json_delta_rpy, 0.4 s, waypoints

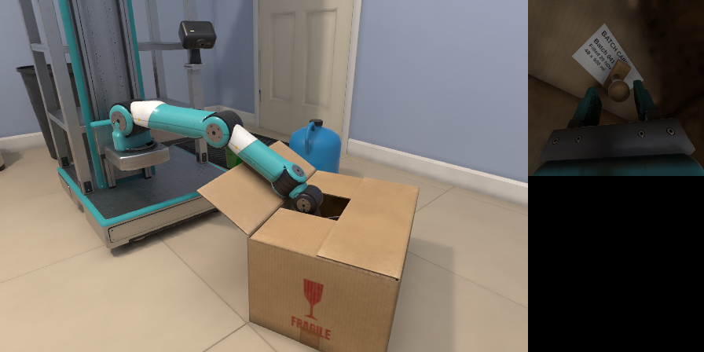R 821 150 77, 13 5 -99, 94 -33 11, 52. Camera 1333 -479 674, -70 60 -39, 65 76 0

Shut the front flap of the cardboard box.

{"arm": {"position": {"x": -2.1, "y": -0.9, "z": 12.8}}}
